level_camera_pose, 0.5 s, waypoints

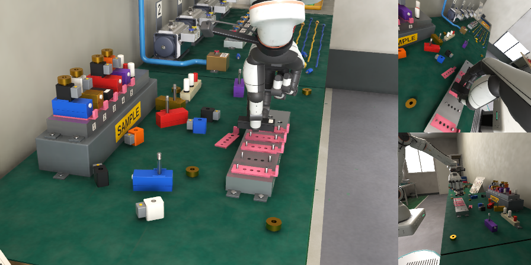R 124 411 979, -3 100 1, 19 0 98, 23, tips 21 45 176, 34 89 178, 9 90 177, -14 61 79, -31 59 72. Base. Camera 517, 1 41 91, 100 -2 0
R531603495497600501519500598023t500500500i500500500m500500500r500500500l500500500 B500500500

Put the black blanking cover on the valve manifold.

R534610496499600501525499597008t504535487i497481494m499483493l501500501
